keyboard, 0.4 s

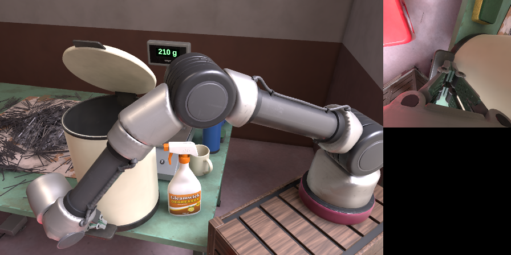R -267 658 553, 11 88 46, 20 -47 86, 0. Camera 728, 0 52 85, 100 -1 0

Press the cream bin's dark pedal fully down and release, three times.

> f25 s1
